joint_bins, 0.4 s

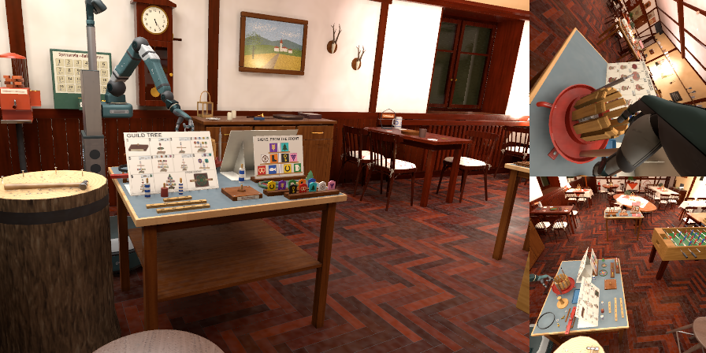R joints 56 34 116 -15 -29, 370 -473 981, -14 -31 -94, 83 -56 5, 53, tips 16 0 125, 15 93 125, 7 44 74. Torso joints 724. Base. Camera -285 -2690 1311, 46 85 -25, 88 -47 5

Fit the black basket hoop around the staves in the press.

145 138 137 114 153 123 128 132 126 128 123 124 128 128 128 128 128 128 128
